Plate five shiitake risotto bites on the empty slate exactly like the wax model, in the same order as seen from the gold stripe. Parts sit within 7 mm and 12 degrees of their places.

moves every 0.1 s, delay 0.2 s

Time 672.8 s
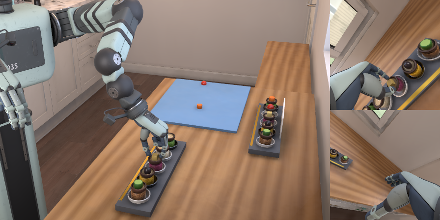C525 R424588429499600501574501433081t513490603i518589604m503590605r489590602e339532451 L494640478501600500404501527013t513479605i513442606m505464560r492466553e472560541

L500488502i499500500e497490501
L502483509e498483506
L504481517t500503500i500497500
L509485532500499500500t500507500i500494500
L513491544t500508500i500493500
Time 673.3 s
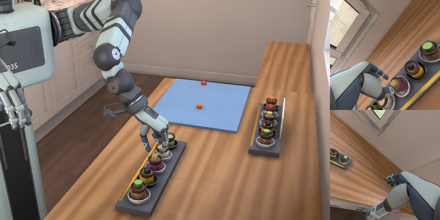C525 R424588429499600501574501433081t513490603i518589604m503590605r489590602e339532451 L494636479501600500404501527013t513478604i513443605m505463562r492466555e471556542

L515496550
L515498551
L514499551
L514499551
L514500551e512505552
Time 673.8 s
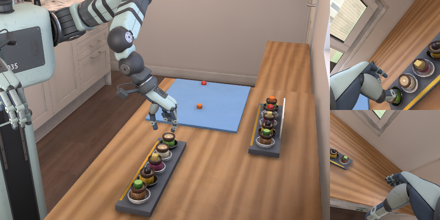C525 R424588429499600501574501433081t513490603i518589604m503590605r489590602e339532451 L501631501501600500404501526024t513486604i513436605m505463562r492466555e480549562

L514500551
L515499552
L515499551
L514499551
L514499551500499500500
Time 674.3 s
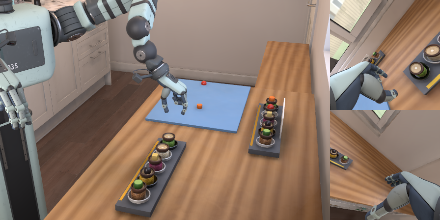C525 R424588429499600501574501433081t513490603i518589604m503590605r489590602e339532451 L509631529501600500404501527025t513486604i513435605m505463562r492466555e485551592

L514499551
L514499550
L515499551
L515499550
L514499550
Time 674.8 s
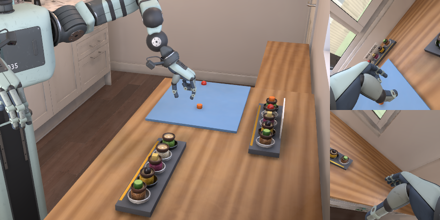C525 R424588429499600501574501433081t513490603i518589604m503590605r489590602e339532451 L517631557501600500403501526025t513486604i513435605m505463562r492466555e478564624

L514499550e474548527
L513500550e474533521
L513500551e476520517
L514499551e477511516
L514499550e480501514
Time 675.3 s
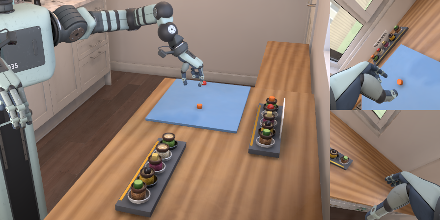C525 R424588429499600500574501433081t513490603i518589604m503590605r489590602e339532451 L524631582500600499403500526025t513486604i513435605m505463562r492466555e464590642

L514499550e482496513
L514499550501499499500e487495509
L514501550e490499506
L514504549
L512510544
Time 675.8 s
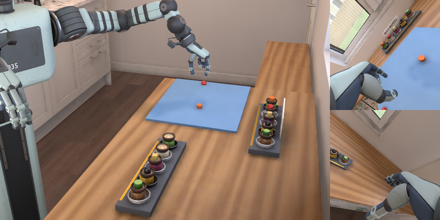C525 R424588429499600500574501433081t513490603i518589604m503590605r489590602e339532451 L533632612500600500403500525025t513486604i513435605m505463562r492466555e453592650

L510515538
L507518529
L505519520
L502518512e499505499
L501514507e500507498
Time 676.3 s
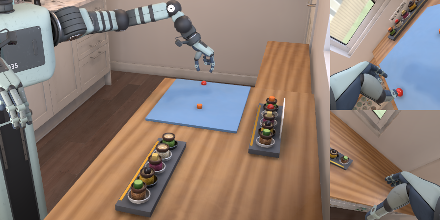C525 R424588429499600500574501433081t513490603i518589604m503590605r489590602e339532451 L539637634500600500403500525025t513486604i513435605m505463562r492466555e451592650

L500509504e500504499
L499505502
L498502500
hold
L499499500
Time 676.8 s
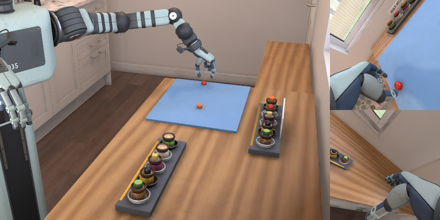C525 R424588429499600500574501433081t513490603i518589604m503590605r489590602e339532451 L541646639500600500403500525025t513486604i513435605m505463562r492466555e451594650

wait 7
L498498499
L497498498
hold
hold
hold
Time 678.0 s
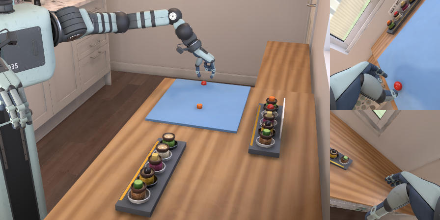C525 R424588429499600500574501433081t513490603i518589604m503590605r489590602e339532451 L540646638500600501403500525025t513486604i513435605m505463562r492466555e451594650

hold
hold
L499499500
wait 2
L497502500t500497500i500503500
L496505500t500495500i500504500
L496509500t500499500i500501500
L497511500t500499500i500501500
L498510500t500497500i500504500m500500499r500500499
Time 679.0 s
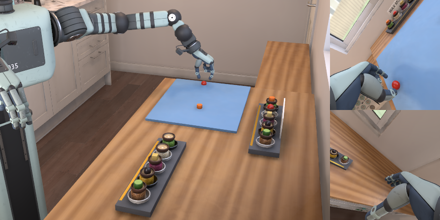C525 R424588429499600500574501433081t513490603i518589604m503590605r489590602e339532451 L540648638500600501403500525020t513483604i513438605m505463562r492466555e450594650

L498507500t500498500i500502500m500500501r500500501
L499504500t500496500i500504500m500500501r500500501
L499501499t500496500i500504500
Li500504500
L498499500t500497500i500504500
